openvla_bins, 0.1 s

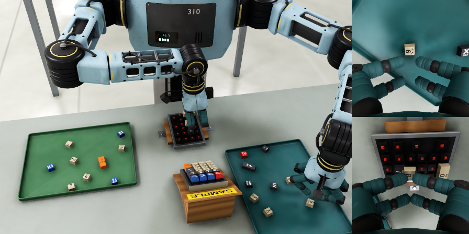R 57 16 1042, 7 71 70, -15 -69 71, 5, tips 19 -11 109, 19 11 109, -19 7 107, -19 -8 107. L 347 190 891, 3 66 75, -86 -36 35, 13, tips 19 15 109, 19 -15 109, -19 -15 109, -19 15 109. Base. Camera 781, 0 -72 -70

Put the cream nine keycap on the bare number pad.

128 128 128 128 128 128 0 128 128 128 128 128 128 128 128 128 128 128 128 128 128 128 128 128 128 30 128 128 128 128 128 128 128 128 128 128 128 128 128 128 128
